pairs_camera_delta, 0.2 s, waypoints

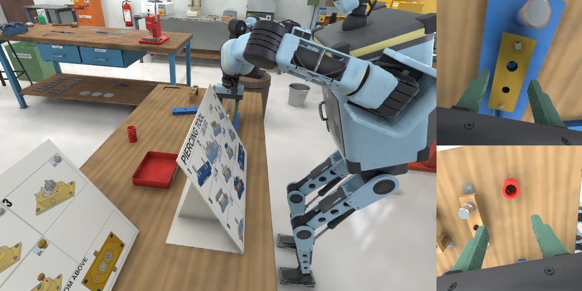R 81 -397 1277, -5 83 56, 100 8 -2, 59. L 42 -140 1034, -5 83 56, -99 -10 7, 54. Base. Camera 1380, 5 -83 -56

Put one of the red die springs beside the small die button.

R: position x=+13 y=+19 z=+26 rotation rx=+0.3 ry=-4.6 rz=-3.1 | L: position x=+5 y=-19 z=-50 rotation rx=-0.1 ry=+0.1 rz=+0.0 | base forward=+0 left=+0 turn_left=+0.0
